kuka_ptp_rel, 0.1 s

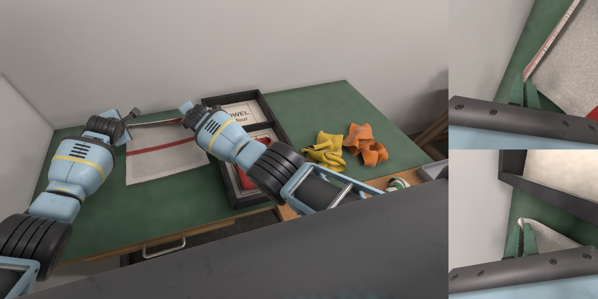R joints 69 -10 -33 28 -6 -33 103, 743 -44 839, 78 8 -63, -54 -43 -73, 5. L joints 64 7 -32 46 8 -43 -51, 747 199 845, 74 0 -67, -65 -22 -73, 3. Torso joints 483. Base. Head -15 52. Camera 130 -19 1398, 59 -16 -79, -26 -97 0

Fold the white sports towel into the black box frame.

R: PTP_REL {A1 -0.75, A2 0.46, A3 -0.02, A4 1.91, A5 0.12, A6 -1.02, A7 -0.28}
R: GRIP(4.2)
L: PTP_REL {A1 -0.27, A2 0.26, A3 0.02, A4 0.97, A5 0.02, A6 -0.60, A7 0.07}
L: GRIP(1.0)
